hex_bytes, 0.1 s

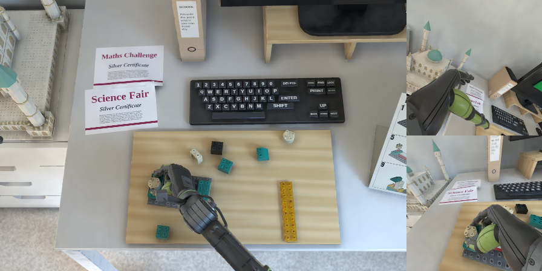R -187 1340 468, -68 72 13, 19 0 98, 15, tips 17 24 124, 19 64 125, 7 44 63, -10 43 56, -22 42 51. L -501 1003 501, 84 38 38, 43 -6 -90, 96, tips 15 12 123, 21 -106 124, 4 -106 125, -13 -107 122, -28 -104 102. Base. Camera 1395, -4 91 41, 100 5 0

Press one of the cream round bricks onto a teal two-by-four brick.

7DD807817800800800FE38008008008008008008008008008008008008008008008018057FD800800800000800800800800800800800800800800800800800800800800800800
